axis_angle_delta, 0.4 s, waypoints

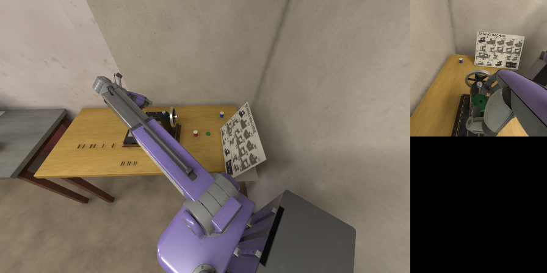R 688 -253 1100, 28 -43 -86, -92 -37 -12, 10, tips 17 26 104, 18 69 106, 7 32 71, -8 29 64, -17 31 57. Base. Head -55 52. Camera 0 109 1669, 35 -50 -79, -82 -58 0

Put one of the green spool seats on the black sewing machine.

position: 0.0 -0.1 -1.8; gripper: 0.0; thumb: 0.0 0.4 -0.2; index: 0.1 -0.5 -0.2; middle: 0.0 0.0 0.0; ring: -0.1 -0.1 -0.2; little: 0.0 0.0 0.1
base: 0.0 0.0 0.0
